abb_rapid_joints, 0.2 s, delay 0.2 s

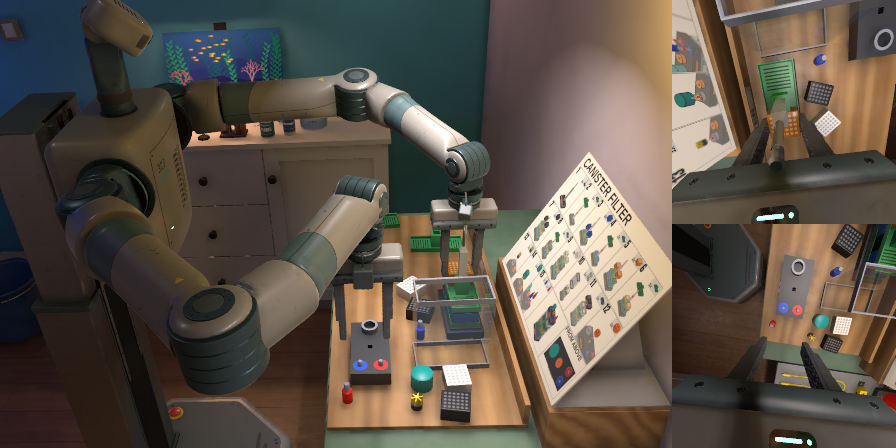R joints 98 56 -93 122 -84 91 -24, 505 -280 990, 0 0 -100, 100 1 0, 63. L joints 93 7 -103 64 98 -80 147, 712 -1 909, -1 0 -100, -100 -1 1, 52. Torso joints 694. Base. Camera 513 -1119 1720, -5 85 -52, 100 2 -5
T_ROB_R: MoveAbsJ [97.6,55.7,-92.7,122.3,-84.4,90.6,-24.3], vmax, fine, tool0;
T_ROB_R: g_MoveTo 63.2;
T_ROB_L: MoveAbsJ [92.8,6.9,-102.5,64.5,98.0,-80.5,146.9], vmax, fine, tool0;
T_ROB_L: g_MoveTo 52.4;
Set_torso [694.5];
Set_base [0.0,0.0,0.0];

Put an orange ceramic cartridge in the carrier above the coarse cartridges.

T_ROB_R: MoveAbsJ [97.5,55.7,-92.8,122.3,-84.6,90.5,-24.3], vmax, fine, tool0;
T_ROB_L: MoveAbsJ [92.3,7.0,-102.8,64.7,97.3,-79.8,147.3], vmax, fine, tool0;
T_ROB_L: g_MoveTo 49.5;
Set_torso [695.8];
Set_base [0.1,0.0,0.0];
